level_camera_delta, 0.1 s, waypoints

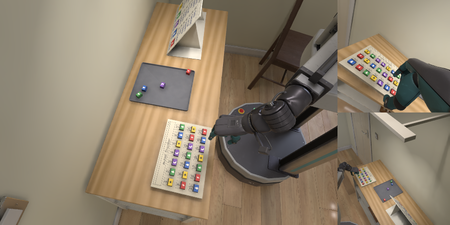R 194 698 280, 0 100 0, -97 0 23, 32, tips 15 13 122, 15 83 123, 6 36 87, -9 31 78, -18 33 70. Base. Camera 855, 1 87 49, 100 -1 0

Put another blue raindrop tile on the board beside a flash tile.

done
